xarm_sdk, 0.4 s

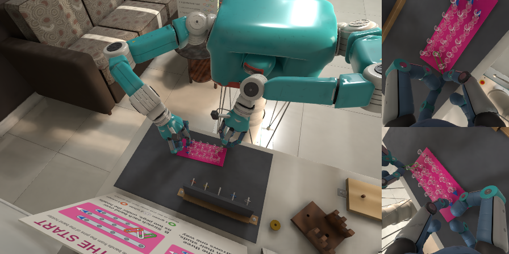R 474 -209 39, 3 52 -85, -3 -85 -52, 6, tips 0 0 123, 20 0 91, 0 19 91, -19 0 91. L 438 -80 32, 40 -25 -88, -30 -95 13, 0, tips 0 3 120, 19 0 91, 0 -8 122, -19 0 91. Base. Camera 831 -58 649, -56 -21 -80, -27 96 -6
right.set_servo_cartesian([474.3, -209.1, 39.1, -148.6, -0.7, -2.3])
right.set_gripper_position(43)
right.move_thumb(0.0, -0.3, 122.8)
right.move_index(19.6, 0.0, 91.1)
right.move_middle(0.0, 19.5, 91.1)
right.move_ring(-19.0, 0.0, 90.7)
left.set_servo_cartesian([438.4, -80.3, 32.3, 171.8, -26.8, -13.8])
left.set_gripper_position(0)
left.move_thumb(0.0, 3.1, 120.4)
left.move_index(19.1, 0.0, 90.5)
left.move_middle(0.0, -7.7, 122.5)
left.move_ring(-19.1, 0.0, 90.5)
base.move(0.0, 0.0, 0.0)

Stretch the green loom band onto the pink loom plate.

right.set_servo_cartesian([473.9, -209.6, 19.7, -149.8, 0.3, -2.4])
right.set_gripper_position(40)
right.move_thumb(0.0, 0.0, 123.3)
right.move_index(19.7, 0.0, 91.0)
right.move_middle(0.0, 19.6, 91.0)
right.move_ring(-19.1, 0.0, 90.6)
left.set_servo_cartesian([438.7, -81.9, 22.3, 176.8, -27.2, -21.6])
left.move_thumb(0.0, -0.3, 118.4)
left.move_index(19.2, 0.0, 90.4)
left.move_middle(0.0, -1.0, 118.8)
left.move_ring(-19.2, 0.0, 90.4)
base.move(0.1, 0.0, 0.0)
